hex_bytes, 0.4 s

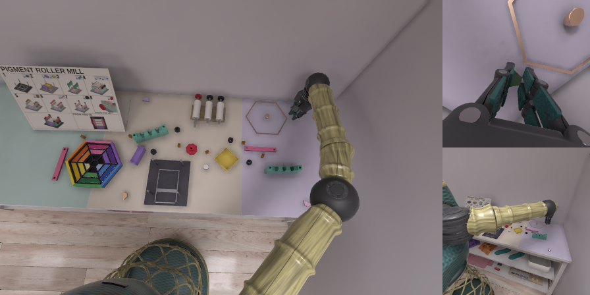R 411 941 537, 1 100 0, -42 0 91, 18. Base. Camera 1000, 5 93 35, 100 -5 0

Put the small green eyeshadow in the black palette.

C818916857E6805892ECE800800800
